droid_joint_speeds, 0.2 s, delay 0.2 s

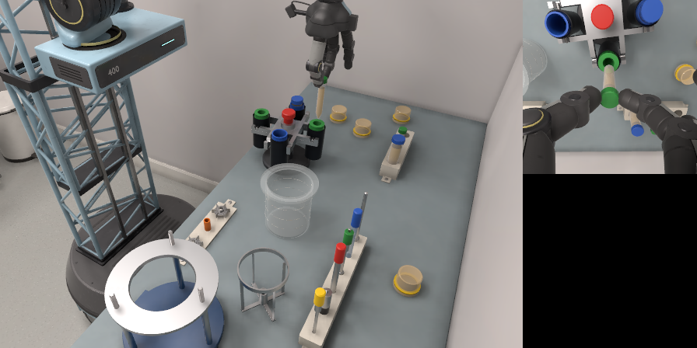R joints -13 25 5 110 -2 45 -72, 637 179 290, -1 1 -100, -1 100 1, 17, tips 0 -21 176, 30 94 176, 0 19 178, -30 94 176. Torso joints 607. Base. Camera 977 -676 746, -39 65 -65, 86 51 0

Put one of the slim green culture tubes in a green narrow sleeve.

[0.00, 0.08, 0.00, 0.06, -0.01, -0.14, 0.01, 0.99, 0.000, 0.000, 0.000, 0.000, 0.000, 0.000, 0.000, 0.000, 0.000, 0.000, 0.000, 0.000, 0.000, 0.000, 0.000, 0.00]
